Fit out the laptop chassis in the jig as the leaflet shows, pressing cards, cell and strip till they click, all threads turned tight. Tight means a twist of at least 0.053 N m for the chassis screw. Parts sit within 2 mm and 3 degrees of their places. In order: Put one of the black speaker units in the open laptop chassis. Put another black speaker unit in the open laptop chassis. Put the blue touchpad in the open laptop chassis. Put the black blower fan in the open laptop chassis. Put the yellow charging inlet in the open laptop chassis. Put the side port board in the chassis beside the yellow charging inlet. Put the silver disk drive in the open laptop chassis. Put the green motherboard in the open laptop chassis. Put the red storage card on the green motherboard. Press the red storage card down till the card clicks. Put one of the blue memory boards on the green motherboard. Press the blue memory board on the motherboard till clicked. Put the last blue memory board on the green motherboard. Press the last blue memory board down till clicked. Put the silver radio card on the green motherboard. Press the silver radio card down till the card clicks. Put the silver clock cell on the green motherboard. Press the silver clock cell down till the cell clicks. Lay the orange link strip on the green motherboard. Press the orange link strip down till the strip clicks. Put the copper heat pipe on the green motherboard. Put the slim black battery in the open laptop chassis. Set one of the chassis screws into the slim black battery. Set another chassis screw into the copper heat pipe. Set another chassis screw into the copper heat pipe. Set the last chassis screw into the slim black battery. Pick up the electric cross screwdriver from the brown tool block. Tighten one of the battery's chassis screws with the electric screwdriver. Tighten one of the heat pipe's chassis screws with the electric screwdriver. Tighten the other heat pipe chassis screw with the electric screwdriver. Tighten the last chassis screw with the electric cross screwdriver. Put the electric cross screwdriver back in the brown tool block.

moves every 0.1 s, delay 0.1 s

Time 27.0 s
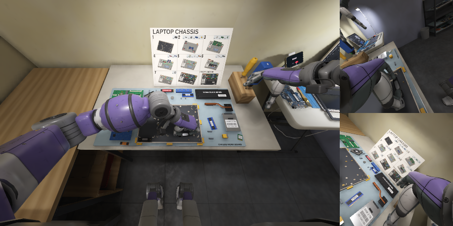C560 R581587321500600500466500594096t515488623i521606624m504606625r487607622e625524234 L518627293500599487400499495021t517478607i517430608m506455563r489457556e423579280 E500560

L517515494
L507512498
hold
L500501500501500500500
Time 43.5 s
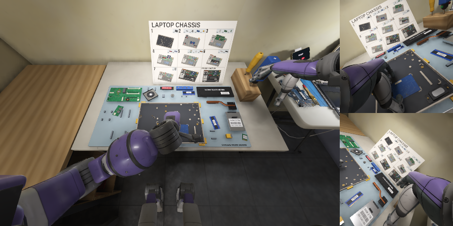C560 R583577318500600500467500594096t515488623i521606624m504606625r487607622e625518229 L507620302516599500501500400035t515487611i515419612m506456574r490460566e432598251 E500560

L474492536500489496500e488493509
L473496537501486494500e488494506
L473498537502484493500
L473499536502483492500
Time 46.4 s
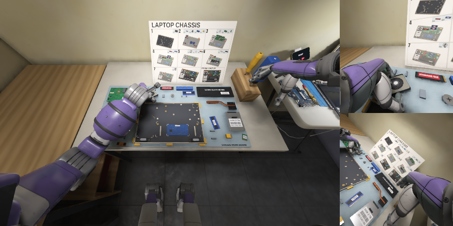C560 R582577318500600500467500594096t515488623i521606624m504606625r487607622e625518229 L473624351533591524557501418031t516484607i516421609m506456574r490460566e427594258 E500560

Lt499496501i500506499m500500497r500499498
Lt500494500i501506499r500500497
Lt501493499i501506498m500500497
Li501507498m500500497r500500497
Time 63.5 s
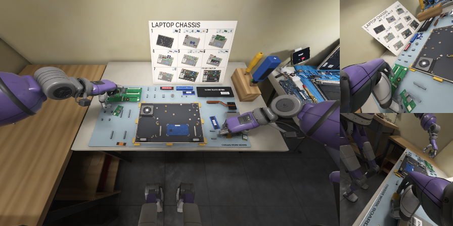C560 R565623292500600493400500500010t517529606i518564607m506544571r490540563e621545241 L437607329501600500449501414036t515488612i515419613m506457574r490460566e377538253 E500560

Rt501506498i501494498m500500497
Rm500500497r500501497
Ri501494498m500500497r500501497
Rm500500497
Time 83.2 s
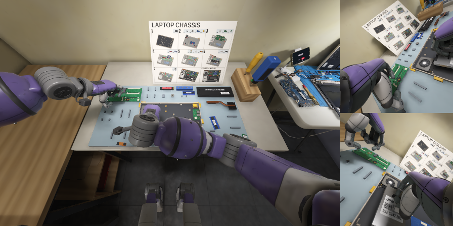C560 R475618308494600508507493599000t517539606i519553608m506545563r490542556e550592269 L436607329500600500449500414022t516479607i517428608m506457574r490460566e377539253 E500560

R493511499
R498505500
hold
hold
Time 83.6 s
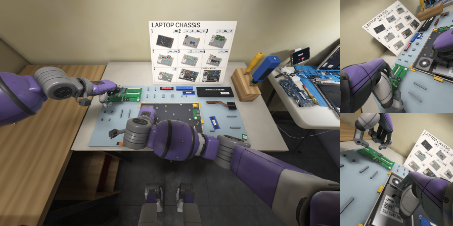C560 R472622308494600508507493599000t517539606i519553608m506545563r490542556e546593268 L436607329500600500449501414022t516479607i517428608m506457574r490460566e377539253 E500560

hold
R501501500500502500500
R502503500499504499500
hold
R500501500
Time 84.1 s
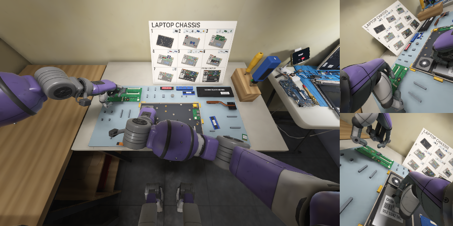C560 R472622308495600507510493599000t517539606i519553608m506545563r490542556e546593268 L436607329500600500449501414022t516479607i517428608m506457574r490460566e377539253 E500560

hold
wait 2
R500500500500501499500
hold
R499499500
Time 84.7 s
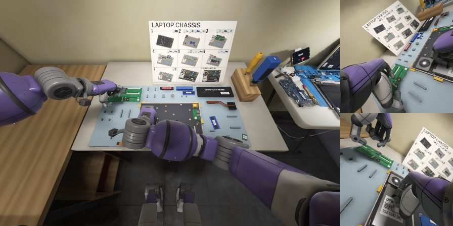C560 R472623308496600507511493599000t517539606i519553608m506545563r490542556e545593268 L436607329500600500449501414022t516479607i517428608m506457574r490460566e377539253 E500560

hold
hold
R500500500
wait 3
R500501500
R500503500
R500504500
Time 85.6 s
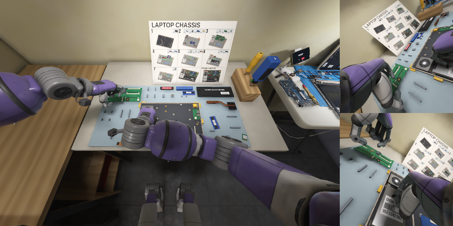C560 R472623308496600507511493599000t517539606i519553608m506545563r490542556e544593268 L436607329500600500449501414022t516479607i517428608m506457574r490460566e377539253 E500560

R500504500
R500503500
hold
hold
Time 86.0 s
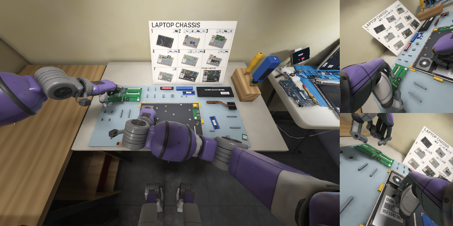C560 R472624308496600507511493599000t517539606i519554608m506545563r490542556e544593267 L436607329500600500449501414022t516479607i517428608m506457574r490460566e377539253 E500560

Rt501507496i501492495 L500503509499498500500t500503500i499496500
Rt500499500i500499500 L499506519499495499500
Ri500501500 L499509529499490497500t500503500
R501499500t500498500i500502500 L498510534500484495500
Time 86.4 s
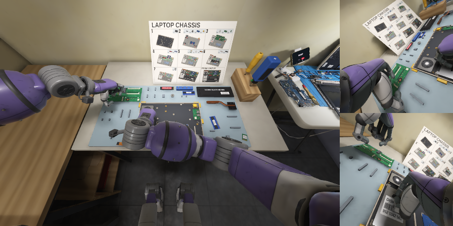C560 R472624308496600507511493599000t517538606i519553608m506545563r490542556e545593267 L436608333501600499452500412025t516481607i516425608m506457574r490460566e379540256 E500560

R504492501t500498500i500503500 L498511535500478494500
R510484503501499499500t500497500i500503500 L498512536500475494500
R524482506500498499500t500495501i499506500m500499504r500499504 L498513536501477494500
R538486508499496500500t500497500m500498507r500499505e539494506 L498515535501480495500
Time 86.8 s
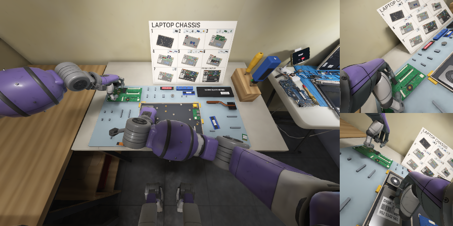C560 R474621309496600508511493599000t517536606i519556608m506545563r490542556e546593268 L436613347509600500479502402027t516483607i516424608m506457574r490460566e384547264 E500560

R546490510499494500500t500498500m500499509r500499505e549492504 L499517526501487497500
R546493511499492499500r500499506e551489501 L500516516501494499500
R546494511499491499500m500501504e552486498 L499512508
R543494510499490499500m500500502e551483496 L500506503501499500500
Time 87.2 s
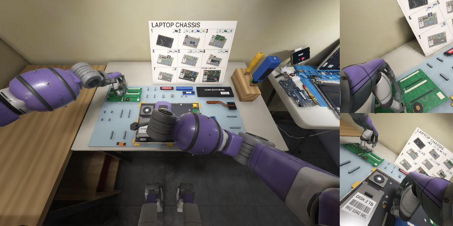C560 R491616312496600506503494600004t517533606i518561608m506543571r490541562e564590269 L436619358515599502498503400027t516483607i516424608m506457574r490460566e390553270 E500560

R542494509499489499500m500500502r500500502e550480495
R541494509498489499500
R541495510498489499500
R540495510499488499500
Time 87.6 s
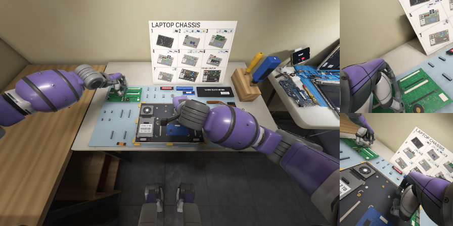C560 R509614316497600504487495599005t517533606i518562608m507543574r490540566e585582267 L436621359515599503499503400027t516483607i516424608m506457574r490460566e391554271 E500560

R540495509499488499500
R540495509499489499500
R542495510499489499500e536464486
R542495510498489499500
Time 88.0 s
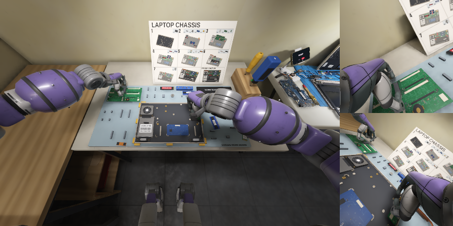C560 R526612320498600502470497595005t517533606i518562608m507543574r490540566e602570262 L436621359515599503499504400027t516483607i516424608m506457574r490460566e391554271 E500560

R544494511499490499500
R545494510499491500500
R546494510499492500500
R545494510499494499500
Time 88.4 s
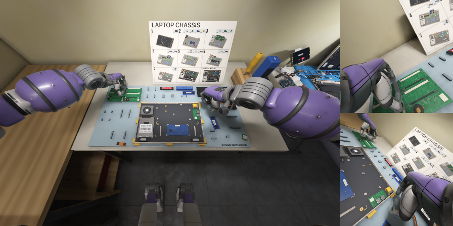C560 R544610324499600501456499590005t517533606i518562608m507543574r490540566e614556255 L436621359515599503499504400027t516483607i516424608m506457574r490460566e391554271 E500560

R540495510500496499500
R530496507
R517498504
R506499501
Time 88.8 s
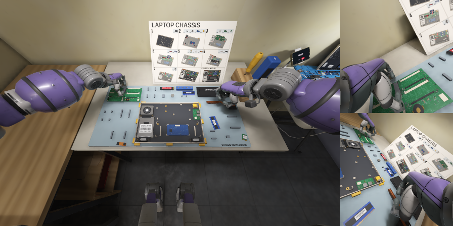C560 R560607328500600500451500587005t517533606i518562608m507543574r490540566e619547250 L436621359515599503499504400027t516483607i516424608m506457574r490460566e391554271 E500560

hold
hold
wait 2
R499501500
R499501499
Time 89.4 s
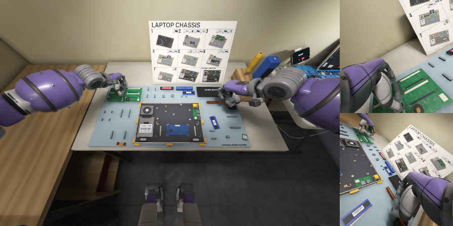C560 R562607328500600500451500587005t517533606i518562608m507543574r490540566e619546249 L436621359515599503499504400027t516483607i516424608m506457574r490460566e391554271 E500560

hold
hold
hold
L499505500
L499509499
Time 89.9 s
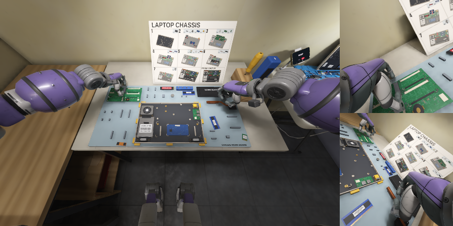C560 R562607328500600500451500587005t517533606i518562608m507543574r490540566e619546249 L436621359515599503499504400027t516483607i516424608m506457574r490460566e391554271 E500560

L500511499
L501508500
L500505500
hold
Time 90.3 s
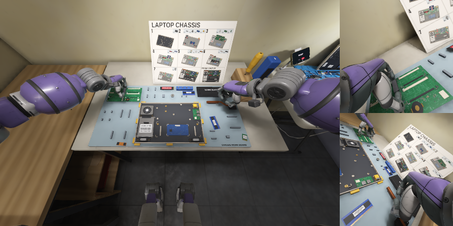C560 R562607328500600500451500587005t517533606i518562608m507543574r490540566e619546249 L436625359515599503499504400027t516483607i516424608m506457574r490460566e392555271 E500560

hold
Lt501494500i501506500
Lt501489500i501511500
Lt500494499i501505498
L500501500t501489497i502509496m500500497r500500497
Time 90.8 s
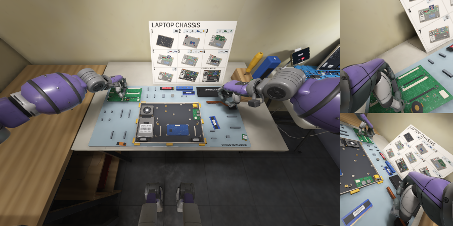C560 R562607328500600500451500587005t517533606i518562608m507543574r490540566e619546249 L436625359515599503499504400021t517479607i517429608m506457574r490460566e392556271 E500560

Lt501484494i503513493
Lt501482493i502515493m500500497r500500497
Lt501481493i502516493m500500497r500500497
Lt502481492i503517492m500500497r500500497
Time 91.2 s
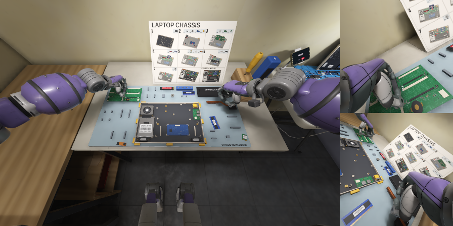C560 R562607328500600500451500587005t517533606i518562608m507543574r490540566e619546249 L436625359515599503499503400017t517476606i518431607m506457571r490460563e392556271 E500560

Li503518492m500500497
Lt502481492m500500497r500499497
Lm500500497
L500499500
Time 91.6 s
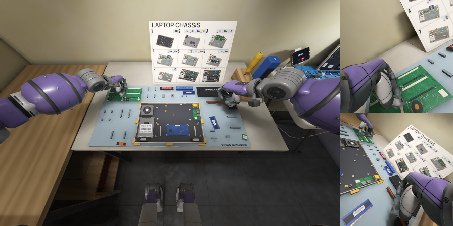C560 R562607328500600500451500587005t517533606i518562608m507543574r490540566e619546249 L436625359515599503499504400017t517475607i517431607m506457567r490460560e392556271 E500560

L500495500m500500497r500499498
L500490501t501482492i503516493
L500485501t501487494i502512495m500499498r500499498
L500487500t500491496i501507498m500499498
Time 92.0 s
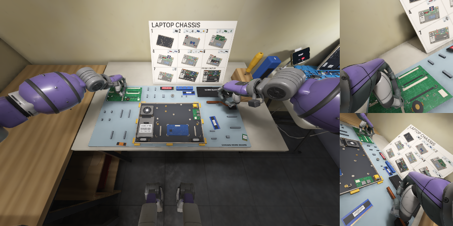C560 R562607328500600500451500587005t517533606i518562608m507543574r490540566e619546249 L436623359514599503499504400017t517475607i517431607m506456564r490458557e391555271 E500560

L500492500t500489495i501509497r500499499
Lt500487495i502511496m500499499
Lt501485494i503514494
Lt501484493i503516493
